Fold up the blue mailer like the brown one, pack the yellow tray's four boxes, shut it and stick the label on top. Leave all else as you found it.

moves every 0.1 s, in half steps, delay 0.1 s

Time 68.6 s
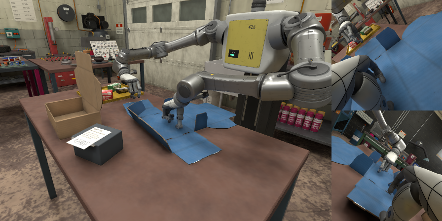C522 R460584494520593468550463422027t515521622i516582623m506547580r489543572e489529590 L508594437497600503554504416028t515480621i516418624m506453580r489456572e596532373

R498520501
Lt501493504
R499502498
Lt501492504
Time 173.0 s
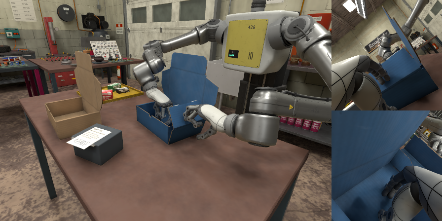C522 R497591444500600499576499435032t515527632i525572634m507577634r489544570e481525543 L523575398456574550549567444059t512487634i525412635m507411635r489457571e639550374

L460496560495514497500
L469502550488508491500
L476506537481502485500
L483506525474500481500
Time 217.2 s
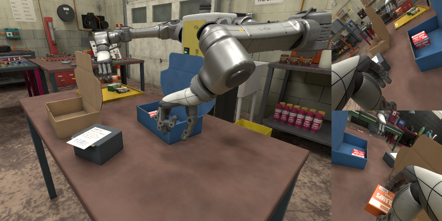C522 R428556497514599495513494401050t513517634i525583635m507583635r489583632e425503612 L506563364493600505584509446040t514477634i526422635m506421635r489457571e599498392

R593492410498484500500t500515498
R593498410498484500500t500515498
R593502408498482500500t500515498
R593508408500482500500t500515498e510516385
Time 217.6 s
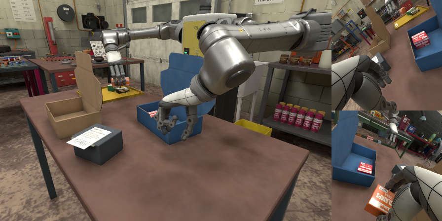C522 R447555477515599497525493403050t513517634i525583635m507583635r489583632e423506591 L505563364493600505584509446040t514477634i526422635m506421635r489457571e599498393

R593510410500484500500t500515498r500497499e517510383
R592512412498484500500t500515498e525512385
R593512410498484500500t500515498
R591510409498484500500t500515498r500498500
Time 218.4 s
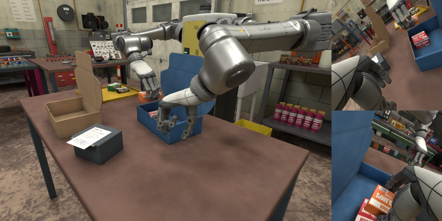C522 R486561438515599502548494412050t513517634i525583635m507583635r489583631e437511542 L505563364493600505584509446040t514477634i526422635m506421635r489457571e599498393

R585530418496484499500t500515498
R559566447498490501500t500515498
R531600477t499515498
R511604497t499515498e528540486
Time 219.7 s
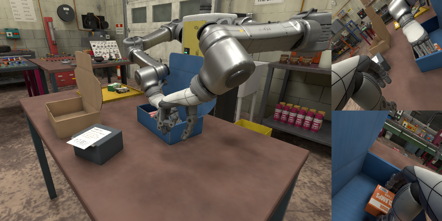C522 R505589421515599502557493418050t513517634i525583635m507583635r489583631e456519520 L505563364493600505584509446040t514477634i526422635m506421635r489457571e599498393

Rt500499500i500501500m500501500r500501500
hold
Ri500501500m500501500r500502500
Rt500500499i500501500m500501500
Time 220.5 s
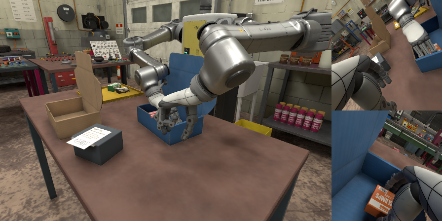C522 R505589421515599502557493418058t512512634i525587635m507586635r489587631e456519521 L505563364493600505584509446040t514477634i526422635m506421635r489457571e599498393

R501494502
R501474502t500501500
R501448502m500502499
R501424504
R501410504m500501500r500502500e485446500
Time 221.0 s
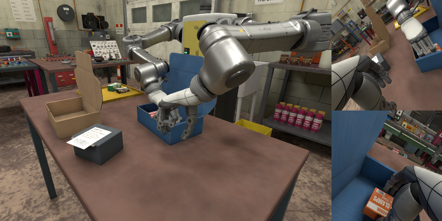C522 R505584420515599502557493418059t512512634i525587635m507588635r489587631e455516521 L505563364493600505584509446040t514477634i526422635m506421635r489457571e599498393

R501416504e490450498
R501434502t500501500i500501500m500499501e497464495
R501462502e501482496
hold
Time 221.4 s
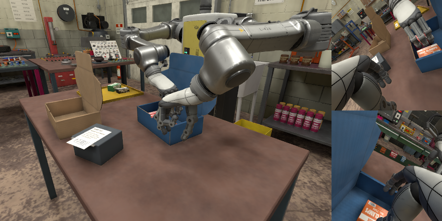C522 R505568421515599502557493418059t512513634i525587635m507589635r489589631e452506521 L505563364493600505584509446040t514477634i526422635m506421635r489457571e599498393

hold
hold
R481494528500508498500t500497500i500503500m500504500r500503500
R461490556499518498500t499494500i500507500m500507500r500507500
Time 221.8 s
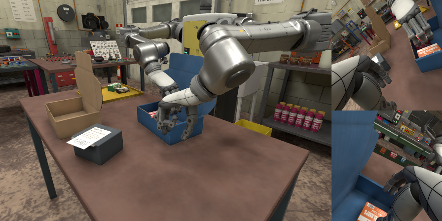C522 R505566420515599502557493418058t512513634i525588635m507588636r489589631e452505521 L505563364493600505584509446040t514477634i526422635m506421635r489457571e599498393

R440486582499526498500t498490500i500510500m500510500r500510500
R430484598499530496500t498489500i500511500m500511500r500511500
R426484605499532496500t498489500i500511500m500511500r500511500
R426484607501534496500t499491500i500509500m499510500r500509500
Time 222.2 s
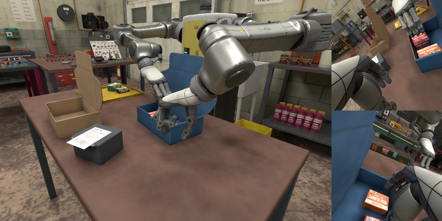C522 R493564435517599499542492410077t511504634i525598635m507598636r488599632e438502538 L505563364493600505584509446040t514477634i526422635m506421635r489457571e599498393

R426484605501534494500
R427484603501534494500e459508624
R424486605501534496500t500499500
R424486605501534496500
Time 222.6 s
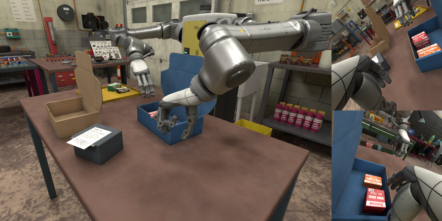C522 R478561457520598493518490402096t510495634i525607635m506607636r488607632e426505565 L505563364493600505584509446040t514477634i526422635m506421635r489457571e599498393

R428488608501532496500
R431492610501532496500
R435498611501534496500
R436504614501534496500
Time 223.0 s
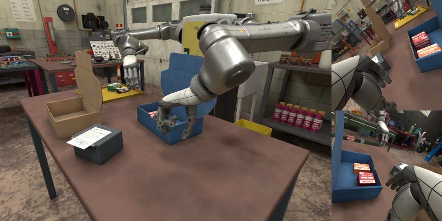C522 R463558478520597488493489401096t509495634i525607635m506607636r488608632e423508593 L505563364493600505584509446040t514477634i526422635m506421635r489457571e599499393

R442510615501534496500e527502629
R445514618501534496500e536494627
R449518619501534496500
R453522620501534496500
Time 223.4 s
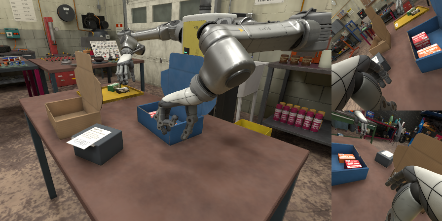C522 R450560502519597483468489406096t509495634i525607635m506607636r488608632e429509622 L505563364493600505584509446040t514477634i526422635m506421635r489457571e599498392

R455524621501534496500
R455524621501534496500
R456524619501534496500
R458524619501532496500
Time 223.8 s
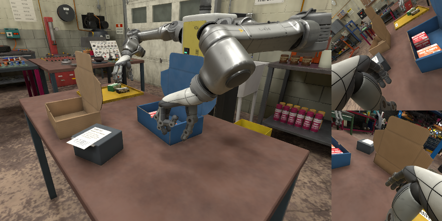C522 R441564527517596478446490417096t509495634i525607635m506607636r488608632e443507648 L505563364493600505584509446040t514477634i526422635m506421635r489457571e599499392

R458524619501532496500
R459524615501532496500e568450567
R465520598501528496500e554452547
R472516578500522498500e541464533
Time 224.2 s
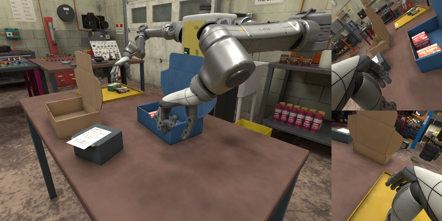C522 R432569551514596474427492432096t509495634i525607635m506607636r488608632e459498665 L505563364493600505584509446040t514477634i526422635m506421635r489457571e599499392

R487510544500514500500e521482514
Re505494503
R500498502500500500500
hold
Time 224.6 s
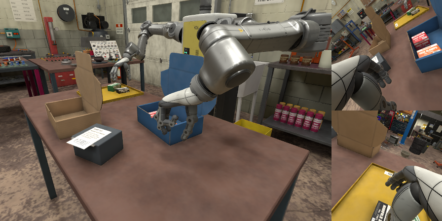C522 R428571561512595473420493440096t509495634i525607635m506607636r488608632e465492670 L505563364493600505584509446040t514477634i526422635m506421635r489457571e599499392

hold
R504518501
R504540501
R501560502
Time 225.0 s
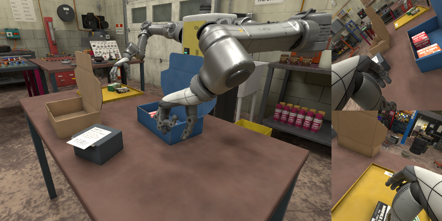C522 R428572561512595473421493440096t509495634i525607635m506607636r488608632e464493669 L505563364493600505584509446040t514477634i526422635m506421635r489457571e599499392

R500568502
R501562502
R501548502
R501528502
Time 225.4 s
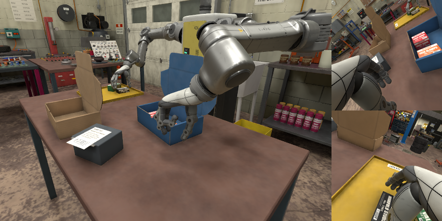C522 R428586561513595473421493440096t509495634i525607635m506607636r488608632e464505669 L505563364493600505584509446040t514477634i526422635m506421635r489457571e599499392

hold
hold
R502498500
hold
hold
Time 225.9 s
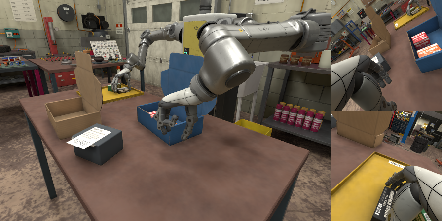C522 R428589561512595473421493440096t509495634i525607635m506607636r488608632e464508669 L505563364493600505584509446040t514477634i526422635m506421635r489457571e599499392

R501480502
R501458502
R502440500
R502432500
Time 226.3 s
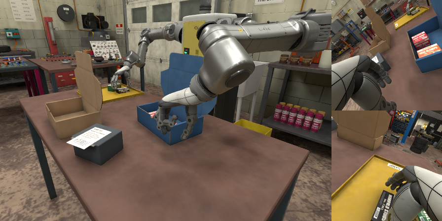C522 R428584561512595473420493440096t509495634i525607635m506607636r488608632e464505669 L505563364493600505584509446040t514477634i526422635m506421635r489457571e599499392

R501436502
R501450502
R501472502
R500488502
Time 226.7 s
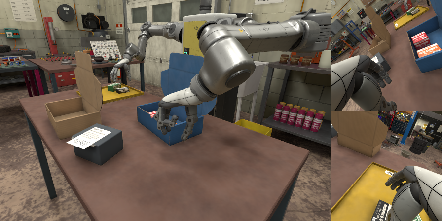C522 R428572561512595473420493440096t509495634i525607635m506607636r488608632e464494670 L505563364493600505584509446040t514477634i526422635m506421635r489457571e599499392

hold
hold
R501518502
R501540502
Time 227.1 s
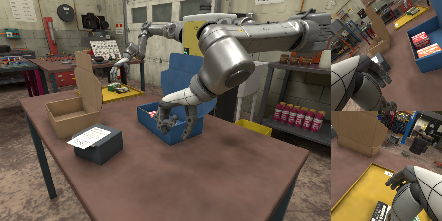C522 R427572561512595473421493440096t509495634i525607635m506607636r488608632e465493670 L505563364493600505584509446040t514477634i526422635m506421635r489457571e599499392

R501558502
R501566502
R502562500
R502550500
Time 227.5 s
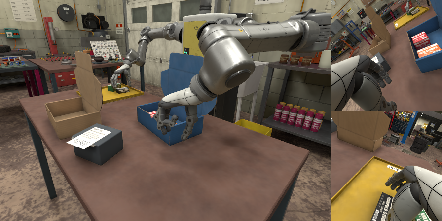C522 R428584561513595473421493440096t509495634i525607635m506607636r488608632e464503669 L505563364493600505584509446040t514477634i526422635m506421635r489457571e599499392

R501526502
R501508502
hold
hold
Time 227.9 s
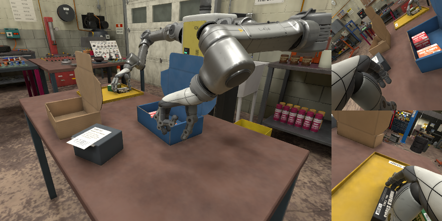C522 R428589561512595473421493440096t509495634i525607635m506607636r488608632e464509669 L505563364493600505584509446040t514477634i526422635m506421635r489457571e599499392

R501480502
R501460502e492458498
R501440502e492442498
R500430500
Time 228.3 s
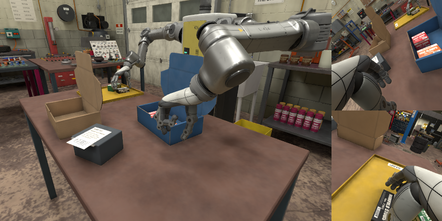C522 R428584561512595473420493440096t509495634i525607635m506607636r488608632e464505669 L505563364493600505584509446040t514477634i526422635m506421635r489457571e599499392

R502436500
R501450502
R501472502
hold
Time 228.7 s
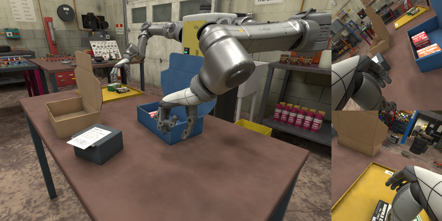C522 R428572561512595473421493440096t509495634i525607635m506607636r488608632e464494669 L505563364493600505584509446040t514477634i526422635m506421635r489457571e599499392

hold
hold
R501518502
R501538502
R501556502
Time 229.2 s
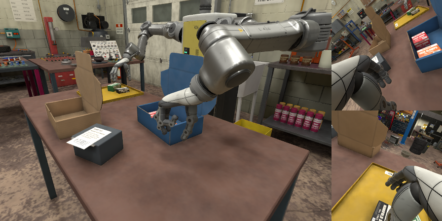C522 R428573561512595473421493440096t509495634i525607635m506607636r488608632e464494669 L505563364493600505584509446040t514477634i526422635m506421635r489457571e599499392

R500566502
R501562502
R501548502
R502526500
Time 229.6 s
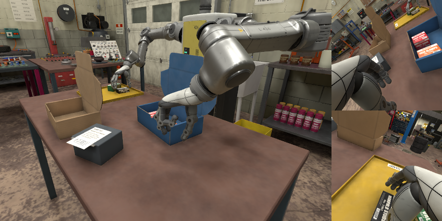C522 R428586561513595473421493440096t509495634i525607635m506607636r488608632e464505669 L505563364493600505584509446040t514477634i526422635m506421635r489457571e599499392

hold
hold
hold
R501466502
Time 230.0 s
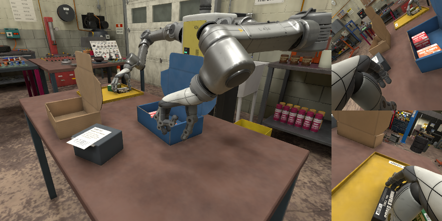C522 R428589561512595473421493440096t509495634i525607635m506607636r488608632e464509669 L505563364493600505584509446040t514477634i526422635m506421635r489457571e599499392

R501434502
R501418502
R502426500
R502452500
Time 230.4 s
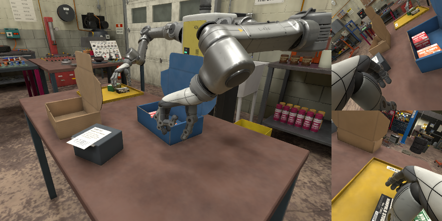C522 R428579561512595473420493440096t509495634i525607635m506607636r488608632e464499669 L505563364493600505584509446040t514477634i526422635m506421635r489457571e599499392

hold
R501498502
hold
R501502502
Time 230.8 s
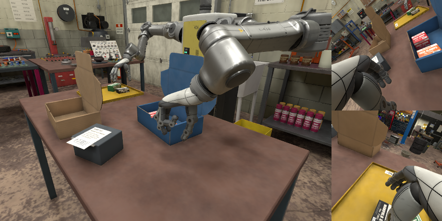C522 R428573561512595473420493440096t509495634i525607635m506607636r488608632e465494670 L505563364493600505584509446040t514477634i526422635m506421635r489457571e599499392

R501516502
R500534502
R500552502e491544494
R501562502
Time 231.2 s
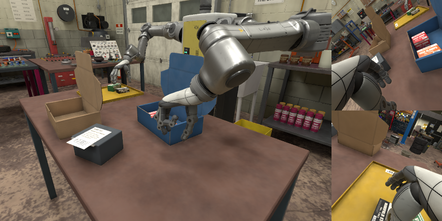C522 R428576561512595473421493440096t509495634i525607635m506607636r488608632e464497670 L505563364493600505584509446040t514477634i526422635m506421635r489457571e599499392

R501558502
R501544502
R502524500
R502508500
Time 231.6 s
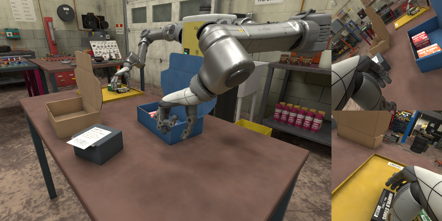C522 R427588561512595473421493440096t509495634i525607635m506607636r488608632e464507669 L505563364493600505584509446040t514477634i526422635m506421635r489457571e599499392

hold
hold
R501468502
R501436502
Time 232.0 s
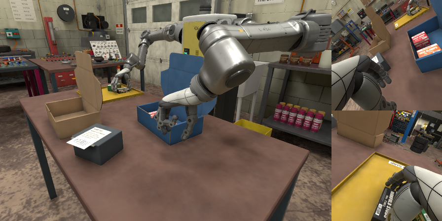C522 R428589561512595473420493440096t509495634i525607635m506607636r488608632e464508669 L505563364493600505584509446040t514477634i526422635m506421635r489457571e599499392

R501420502
R501424502
R501452502
R501482502
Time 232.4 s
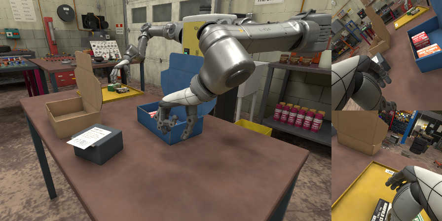C522 R428573561512595473421493440096t509495634i525607635m506607636r488608632e464496670 L505563364493600505584509446040t514477634i526422635m506421635r489457571e599499392

hold
hold
hold
R502516500
